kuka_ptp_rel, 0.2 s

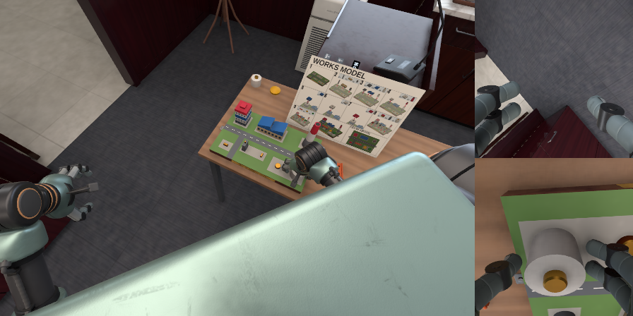R joints -21 21 105 8 -75 -32, 336 -374 52, 15 -18 -97, 77 64 0, 62, tips 0 -40 145, 12 39 147, -12 39 147. L joints -6 16 139 13 -105 3, 427 266 305, 46 0 -89, -88 16 -45, 66, tips 0 42 145, 12 -41 147, -12 -41 147. Torso joints 888. Base. Camera 111 -25 830, 43 -18 -89, -38 -92 0

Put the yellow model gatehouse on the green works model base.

R: PTP_REL {A1 -0.75, A2 1.93, A3 3.68, A4 1.47, A5 -2.82, A6 1.30}
R: GRIP(63.4)
L: GRIP(66.5)
